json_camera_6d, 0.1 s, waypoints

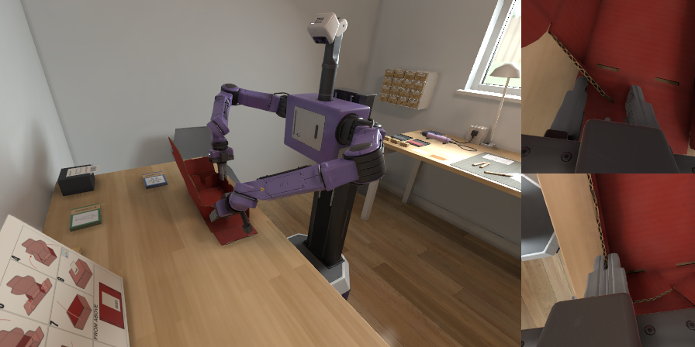R -159 14 1088, 5 95 32, -87 20 -45, 2. L -145 150 901, -49 42 77, 81 -11 58, 44. Base. Camera 579, 3 -89 -45
{"right": {"position": [-0.159, 0.014, 1.088], "rotation": [0.488, 0.250, -0.836, -0.871, 0.200, -0.449], "gripper": 0.002}, "left": {"position": [-0.145, 0.150, 0.901], "rotation": [-0.327, -0.901, 0.284, 0.810, -0.112, 0.576], "gripper": 0.044}, "base": [0.000, 0.000, 0.000]}

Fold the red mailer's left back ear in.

{"right": {"position": [-0.160, 0.020, 1.091], "rotation": [0.496, 0.244, -0.833, -0.866, 0.198, -0.458], "gripper": 0.000}, "left": {"position": [-0.153, 0.128, 0.942], "rotation": [-0.437, -0.597, 0.673, 0.839, 0.000, 0.545], "gripper": 0.044}, "base": [0.000, 0.000, 0.000]}
